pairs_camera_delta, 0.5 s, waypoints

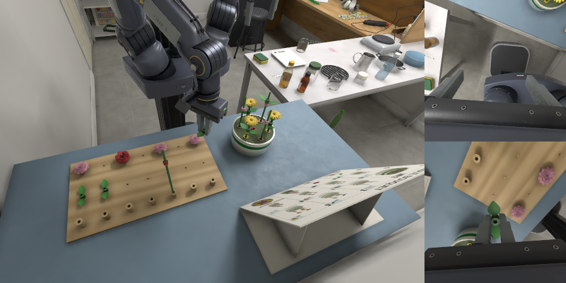R -24 -37 624, -6 64 76, -84 -44 30, 14. L 176 -456 763, -6 64 77, -81 42 -41, 110. Camera 632, 6 -64 -76

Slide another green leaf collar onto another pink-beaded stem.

R: position x=+174 y=-95 z=-3 rotation rx=-2.0 ry=+20.9 rz=+25.0 grip=-14 | L: position x=+1 y=+0 z=+0 rotation rx=-0.1 ry=+0.0 rz=+0.0
